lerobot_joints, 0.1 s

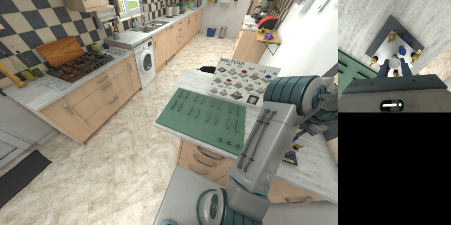R joints -2 44 -51 87 36 67 -9, 550 -282 133, 0 0 -100, -72 -69 0, 32. Torso joints 580. Base. Camera -6 182 668, 59 27 -76, 42 -91 0
{"j1.pos": -2.2, "j2.pos": 44.2, "j3.pos": -51.2, "j4.pos": 86.6, "j5.pos": 36.1, "j6.pos": 66.8, "j7.pos": -9.3, "grip.pos": 29, "t1.pos": 579.9, "forward.pos": 0.0, "left.pos": 0.0, "turn_left.pos": 0.0}

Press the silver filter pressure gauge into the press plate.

{"j1.pos": -2.1, "j2.pos": 44.3, "j3.pos": -51.1, "j4.pos": 86.5, "j5.pos": 36.1, "j6.pos": 66.8, "j7.pos": -9.3, "grip.pos": 16, "t1.pos": 580.7, "forward.pos": 0.1, "left.pos": 0.0, "turn_left.pos": 0.0}
